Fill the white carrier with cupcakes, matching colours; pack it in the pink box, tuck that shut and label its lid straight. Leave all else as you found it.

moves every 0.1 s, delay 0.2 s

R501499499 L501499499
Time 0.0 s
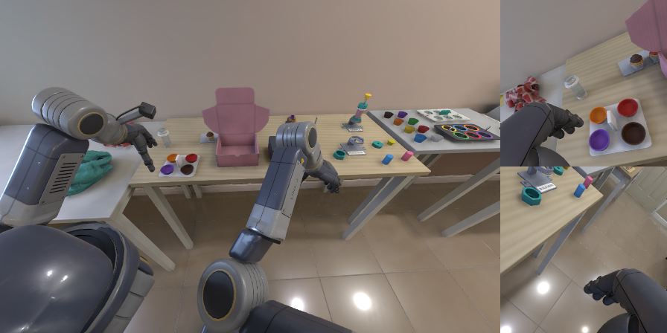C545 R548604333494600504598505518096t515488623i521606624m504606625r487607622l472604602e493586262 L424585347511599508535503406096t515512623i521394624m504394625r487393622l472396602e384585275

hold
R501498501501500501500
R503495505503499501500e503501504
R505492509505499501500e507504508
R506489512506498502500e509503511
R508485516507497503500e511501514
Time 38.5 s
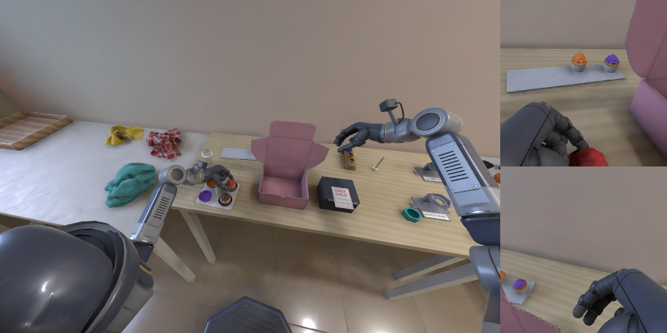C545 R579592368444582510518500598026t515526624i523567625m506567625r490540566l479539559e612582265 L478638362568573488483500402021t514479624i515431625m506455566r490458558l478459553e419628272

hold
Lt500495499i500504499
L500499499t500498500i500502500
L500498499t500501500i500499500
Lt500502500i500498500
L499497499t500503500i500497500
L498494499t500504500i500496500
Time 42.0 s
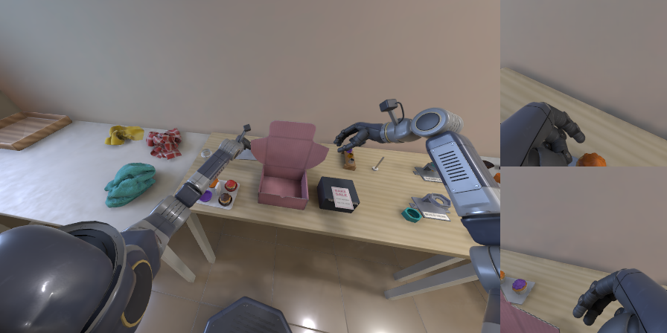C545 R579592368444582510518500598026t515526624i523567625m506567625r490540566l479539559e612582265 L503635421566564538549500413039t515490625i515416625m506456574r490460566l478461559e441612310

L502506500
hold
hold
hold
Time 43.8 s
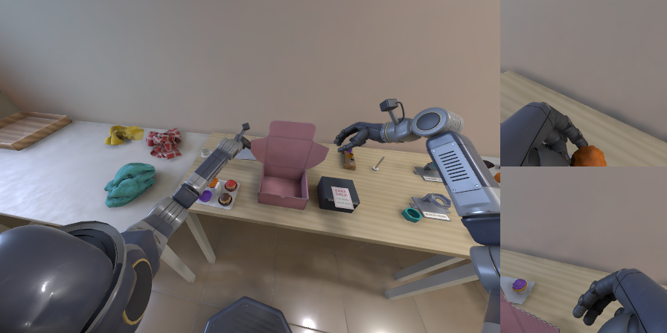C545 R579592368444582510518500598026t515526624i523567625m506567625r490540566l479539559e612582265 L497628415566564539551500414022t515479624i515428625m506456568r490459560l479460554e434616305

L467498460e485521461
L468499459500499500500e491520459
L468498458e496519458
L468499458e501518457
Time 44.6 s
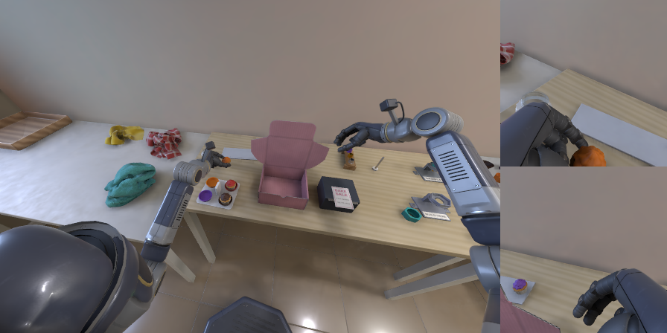C545 R579592368444582510518500598026t515526624i523567625m506567625r490540566l479539559e612582265 L468626380565564540553500415021t515479624i516429625m506455565r490458558l478459553e431633267

L476499473t501494499i500506499
L484499482
L491500490
hold
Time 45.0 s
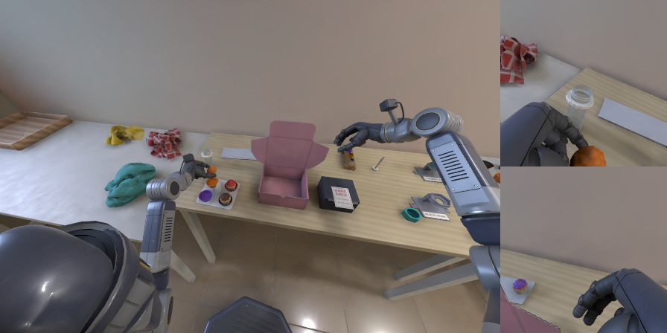C545 R579592368444582510518500598026t515526624i523567625m506567625r490540566l479539559e612582266 L457626367565564541553500415021t515478624i515429625m506455565r490458558l478459553e441636257

hold
hold
hold
L499500499500499500500
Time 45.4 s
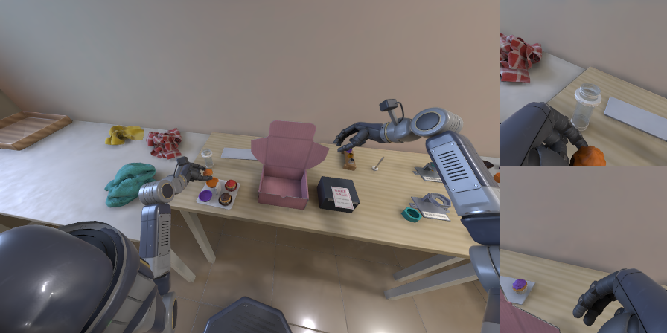C545 R579592368444582510518500598026t515526624i523567625m506567625r490540566l479539559e612582265 L455626365565564540553500415021t515478624i515429625m506455565r490458558l478459553e442636256

hold
L499500499
hold
hold
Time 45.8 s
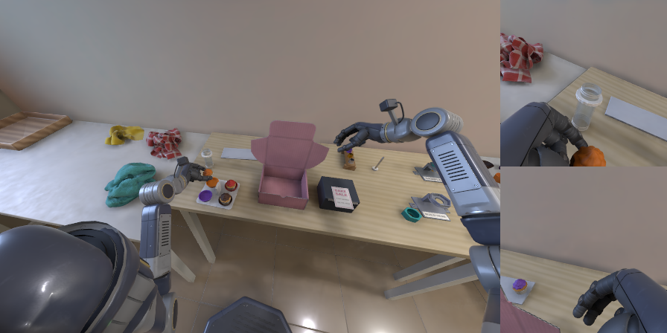C545 R579592368444582510518500598026t515526624i523567625m506567625r490540566l479539559e612582265 L455626366565564541553500415021t515478624i515429625m506455565r490458558l478459553e442637256

hold
L501503500
L502508501
L504514502500501500500
L504519502t500495500
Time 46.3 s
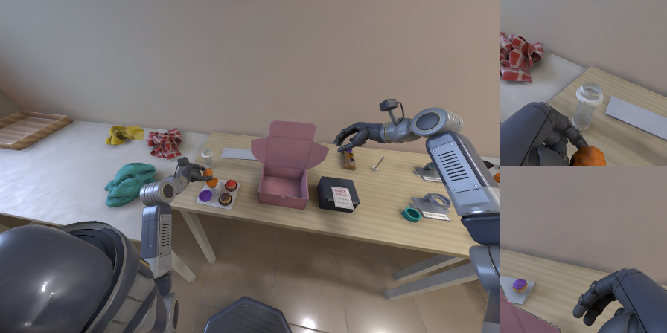C545 R579592368444582510518500598026t515526624i523567625m506567625r490540566l479539559e612582265 L455628366565564541553500415021t515478624i515429625m506455565r490458558l478459553e443637255

L503518501
L501515500
L499511499
L499508499t500494499i501507499
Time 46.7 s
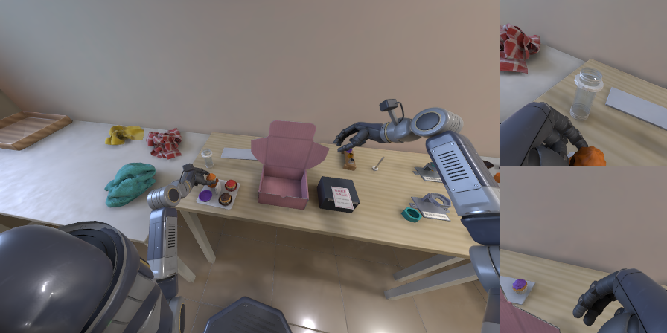C545 R579592368444582510518500598026t515526624i523567625m506567625r490540566l479539559e612582265 L457636367565564540553500415021t515478624i515429625m506455565r490458558l478459553e448637253

hold
hold
hold
Lt500497500i500503500
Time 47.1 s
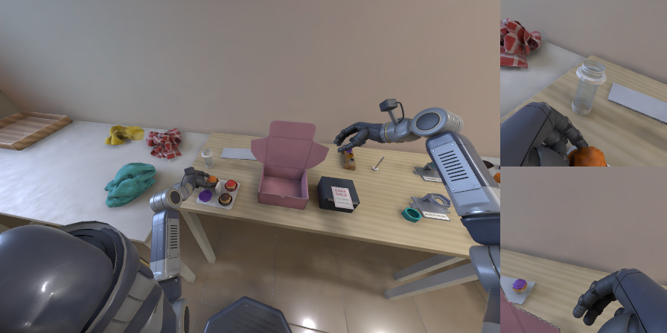C545 R579592368444582510518500598026t515526624i523567625m506567625r490540566l479539559e612582265 L457638367565564540553500415020t515478624i515430625m506455565r490458558l478459553e450637253

L500498499t501500500i500499500
Lt500502500i500498500
L499497499t500503500i500497500
L498494498t500504500i500497500
L497488497t500507500i500493500m500501502r500500502l500500502
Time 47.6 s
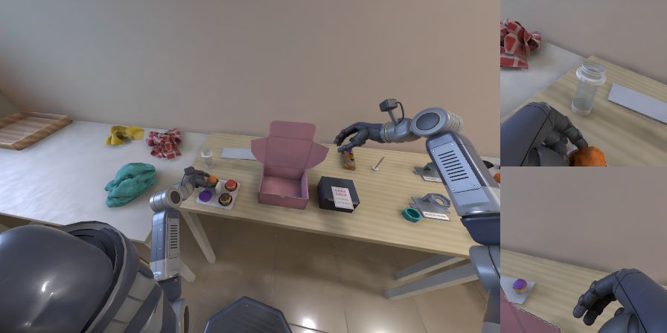C545 R579592368444582510518500598026t515526624i523567625m506567625r490540566l479539559e612582265 L457637367565564540553500415024t515480625i515427625m506455565r490458558l478459553e449637253

L498478500500501500500m500501505l500501504
L502472506500503500500i500495500m500500506
L516478518500507500500m500500506r500500502l501501504
L530487530500510500500l501501503e450484540
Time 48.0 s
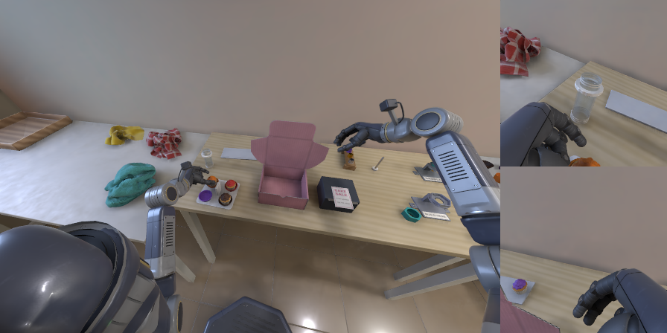C545 R579592368444582510518500598026t515526624i523567625m506567625r490540566l479539559e612582266 L457629368566564539551500414033t515487625i515421625m506456570r490458560l478460556e441636257

L538492536500511500500r500500502
L540495535500511499500m500500501r500500502
L542497533501511499500
L542498532501511499500r500500502
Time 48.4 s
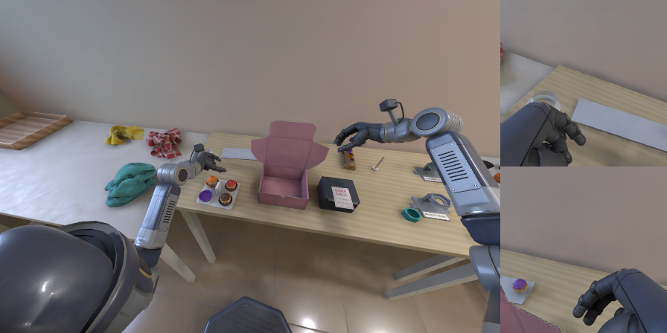C545 R579592368444582510518500598026t515526624i523567625m506567625r490540566l479539559e612582265 L472625382571565527536499407034t515487624i515420625m506456573r490459563l479461559e424628276

L542498532501511499500e498475546
L542499533501511499500
L542499533500511500500r500501501
L541499533500511500500
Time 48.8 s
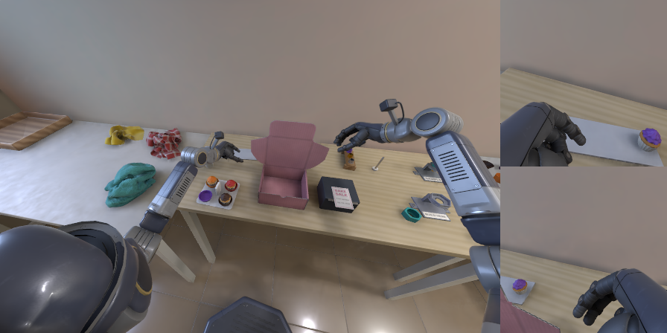C545 R579592368444582510518500598026t515526624i523567625m506567625r490540566l479539559e612582265 L491624396576564514519499402034t515487624i515420625m506456574r490459565l479461559e423618296

L538499531501510499500
L532499528501508499500r500500501
L522499520501506500500
L513499512501504500500
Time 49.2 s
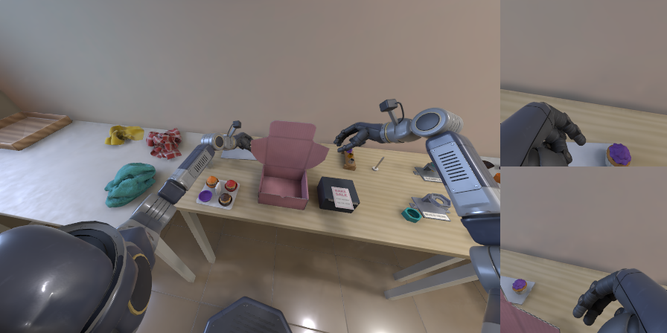C545 R579592368444582510518500598026t515526624i523567625m506567625r490540566l479539559e612582265 L508624409578563502503499400034t515487624i515420625m506456574r490460566l479461559e433606313

L505500505
hold
hold
hold
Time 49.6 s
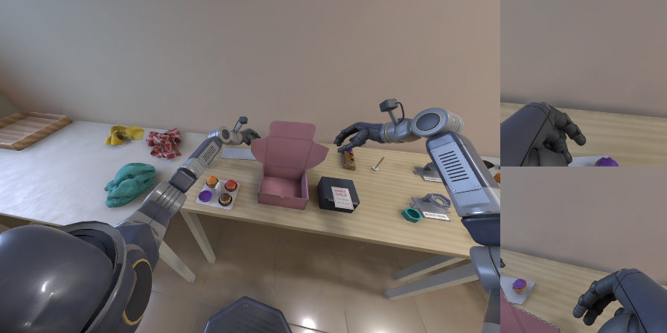C545 R579592368444582510518500598026t515526624i523567625m506567625r490540566l479539559e612582265 L512624413578563500500500400034t515487624i515420625m506456574r490459566l479461559e437603316

L505504500t500503500i500496500
L511509502
L519515504
L524519505
L522521503
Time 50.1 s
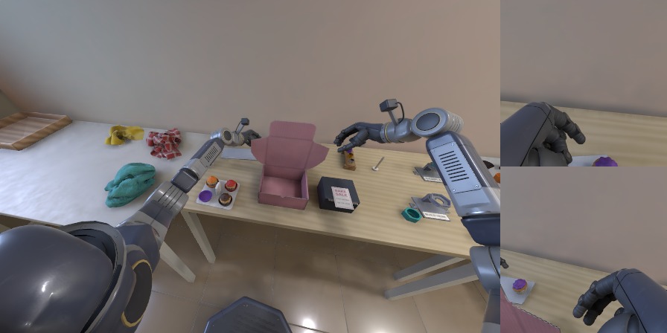C545 R579592368444582510518500598026t515526624i523567625m506567625r490540566l479539559e612582265 L515627414578563500500500400038t515490624i515416625m506456574r490459566l479461559e442603318

L515519501
L509516500
L504512499
L501506498
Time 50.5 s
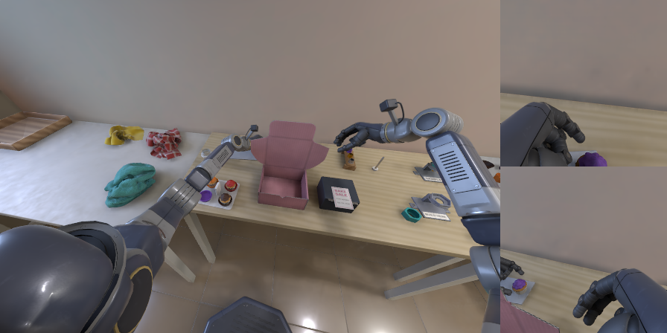C545 R579592368444582510518500598026t515526624i523567625m506567625r490540566l479539559e611582265 L524636416578563500500500400039t515490624i515416625m506456574r490459566l479461559e450603318

hold
hold
hold
hold
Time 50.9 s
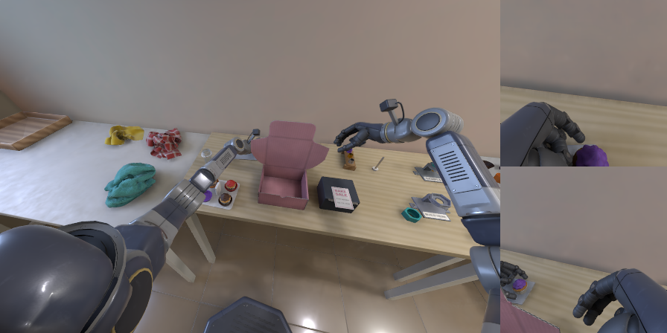C545 R579592368444582510518500598026t515526624i523567625m506567625r490540566l479539559e612582265 L525638416578563500500500400039t515490624i515416625m506456574r490459566l479461559e451603318

hold
L500497499
hold
L500498498
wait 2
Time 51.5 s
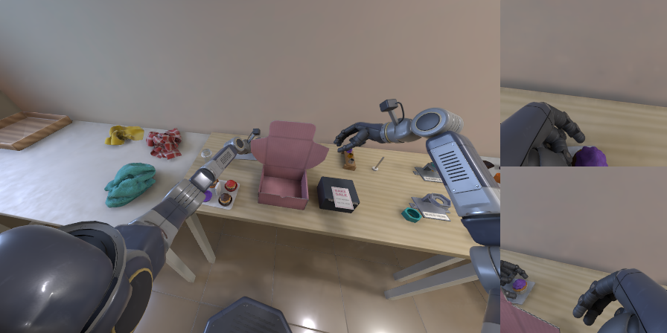C545 R579592368444582510518500598026t515526624i523567625m506567625r490540566l479539559e612582265 L525638416578563500500500400039t515490624i515416625m506456574r490459566l479461559e451603318

Lt500495500i500504500
Lt500488500i500512500
Lt500488500i500512500
Lt500490500i500511500
Lt501498499i501503499r500500499
Lt501496499i501506499m500500497r500500497l500500498
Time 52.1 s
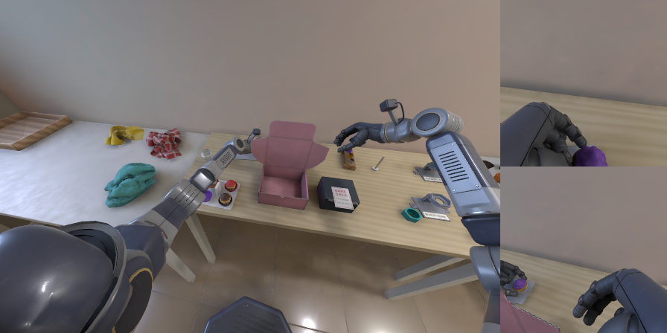C545 R579592368444582510518500598026t515526624i523567625m506567625r490540566l479539559e612582265 L525638416578563500500500400024t514480625i515426626m506456574r490459566l479461559e451603318

L499498498
L499492498t500493499i500507499m500500497r500500497l501500497
L498485498m500500497r499500497e493495503
L490476493m500500497l501500498e481497501
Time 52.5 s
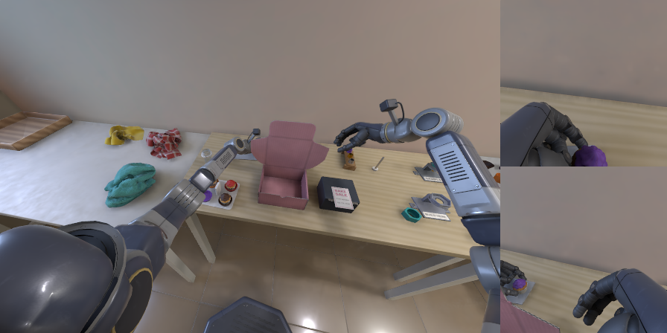C545 R579592368444582510518500598026t515526624i523567625m506567625r490540566l479539559e612582265 L525638416578563500500500400023t515480624i515428625m506456571r491459564l479461557e450603318

L480471487500499500500m500500497r500500497l500500498
L468475479500498500500
L459482473m500500497r500499498l500499498
L455486471500499499500
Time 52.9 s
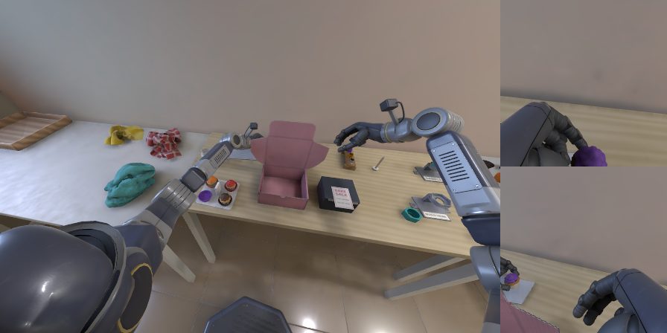C545 R579592368444582510518500598026t515526624i523567625m506567625r490540566l479539559e612582265 L519627412577563501501500400022t515479624i515428625m507456568r490460560l479461555e438605315

L456488469500499499500e468516472
L458491467499499500500e471515470
L459493465499499500500e476516467
L460495464500499500500e481517464
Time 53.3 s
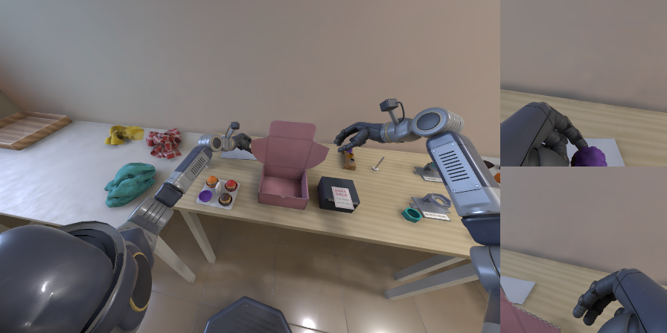C545 R579592368444582510518500598026t515526624i523567625m506567625r490540566l479539559e612582265 L500621399578563504504500400021t515479624i515429625m507456565r490459559l479460553e423613302

L460497463500499500500e486517462
L461499461500499500500e490518460
L462500460500499500500e495517459
L463501460499499500500e501517459
